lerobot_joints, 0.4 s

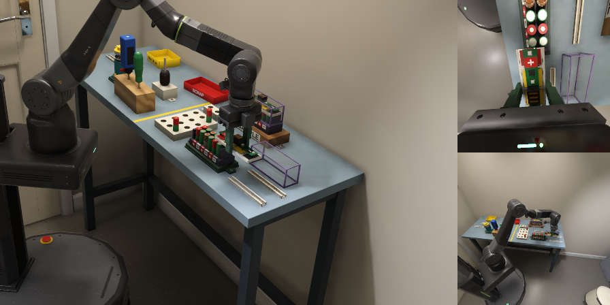R joints 11 45 62 0 74 40, 636 -180 110, 0 0 -100, 77 63 0, 46. Torso joints 414. Base. Camera 628 -1509 849, -1 87 -50, 100 5 7
{"j1.pos": 11.1, "j2.pos": 44.7, "j3.pos": 61.8, "j4.pos": -0.1, "j5.pos": 73.5, "j6.pos": 39.6, "grip.pos": 42, "t1.pos": 413.6, "forward.pos": 0.0, "left.pos": 0.0, "turn_left.pos": 0.0}

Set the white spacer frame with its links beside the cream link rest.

{"j1.pos": 15.1, "j2.pos": 52.8, "j3.pos": 52.0, "j4.pos": -0.3, "j5.pos": 74.9, "j6.pos": 35.5, "grip.pos": 35, "t1.pos": 413.7, "forward.pos": 0.0, "left.pos": -0.1, "turn_left.pos": 0.0}
